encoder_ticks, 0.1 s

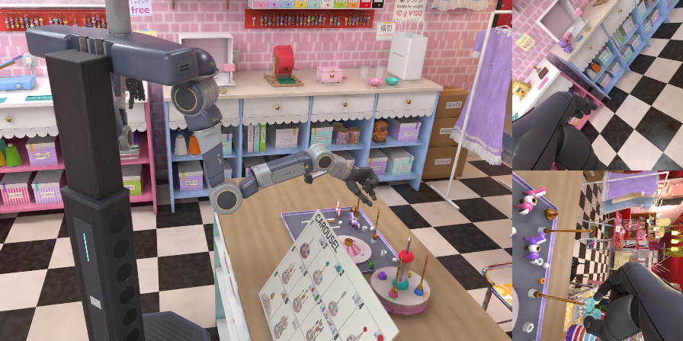R joints 78 21 -32 88 14 -49 -61, 412 -634 163, 2 -71 -70, 100 1 1, 13, tips 15 27 124, 15 67 125, 7 44 74, -10 40 66, -22 39 59. L joints 21 27 11 122 1 -113 -9, 410 369 289, 0 0 -100, -92 -39 1, 96, tips 15 12 123, 21 -106 124, 4 -106 125, -13 -107 122, -28 -104 102. Torso joints 687. Base. Camera -823 -962 858, 76 47 -44, 53 -85 3
2940,2287,1678,3046,2207,1489,1349,13,15,27,124,15,67,125,7,44,74,-10,40,66,-22,39,59,2285,2356,2175,3440,2056,766,1948,96,15,12,123,21,-106,124,4,-106,125,-13,-107,122,-28,-104,102,687,0,0,2048

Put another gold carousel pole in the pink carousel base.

2877,2273,1690,2975,2016,1616,1468,13,16,27,124,16,67,125,7,44,74,-10,40,66,-21,39,59,2285,2356,2175,3440,2056,766,1948,96,15,12,123,21,-106,124,4,-106,125,-13,-107,122,-28,-104,102,687,0,0,2048
